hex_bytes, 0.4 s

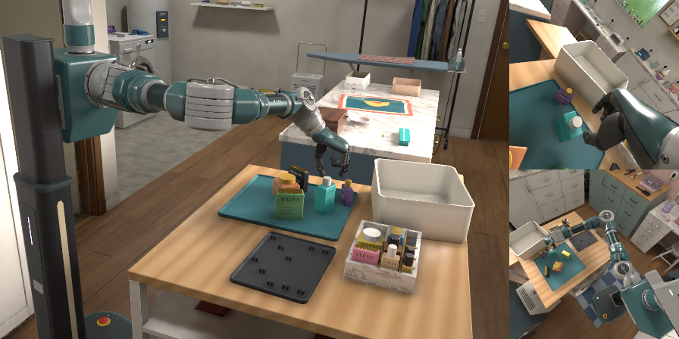R 234 485 1220, 4 100 -1, 100 -4 4, 23, tips 15 20 124, 15 73 125, 7 43 74, -10 41 66, -21 39 60. Base. Camera 618, 2 37 93, 100 -4 0

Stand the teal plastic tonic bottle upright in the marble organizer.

8DC7CE84580F80A787C12800800800800800800800800800800800800800800800800800800
